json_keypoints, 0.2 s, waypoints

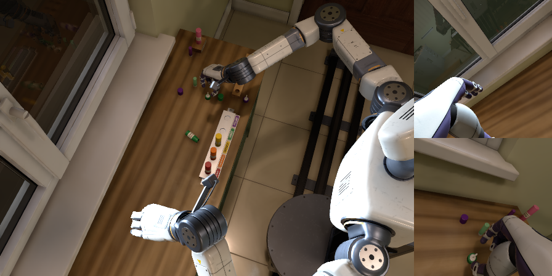R 626 -274 825, 10 18 -98, 87 -50 0, 22, tips 15 21 125, 15 72 126, 6 44 74, -10 40 66, -22 39 60. L 539 307 1172, 0 0 -100, -100 0 0, 96, tips 15 12 123, 21 -106 124, 4 -106 125, -13 -107 122, -28 -104 102. Base. Camera 380 467 2144, 13 -38 -92, -94 -33 1
{"right": {"points": [613.1, -295.5, 942.3, 607.4, -263.6, 824.9, 643.6, -284.5, 824.9], "thumb": [15.0, 20.9, 124.7], "index": [15.4, 71.8, 125.8], "middle": [6.5, 43.5, 74.0], "ring": [-9.9, 40.4, 66.0], "little": [-21.6, 39.3, 59.7]}, "left": {"points": [538.6, 306.7, 1291.6, 480.6, 306.7, 1171.6, 596.6, 306.7, 1171.6], "thumb": [15.1, 12.0, 123.1], "index": [21.1, -105.7, 124.2], "middle": [4.0, -106.2, 125.3], "ring": [-12.5, -106.9, 121.5], "little": [-28.1, -104.4, 102.2]}, "base": [0.0, 0.0, 0.000]}

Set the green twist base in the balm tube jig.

{"right": {"points": [613.0, -294.4, 917.4, 607.3, -262.8, 799.9, 643.3, -283.4, 799.9], "thumb": [15.2, 20.9, 124.7], "index": [15.4, 71.9, 125.8], "middle": [6.4, 43.6, 73.5], "little": [-21.4, 39.3, 59.8]}, "left": {"points": [538.9, 306.6, 1291.2, 480.8, 306.5, 1171.2, 596.8, 306.6, 1171.2]}, "base": [0.0, 0.1, 0.000]}
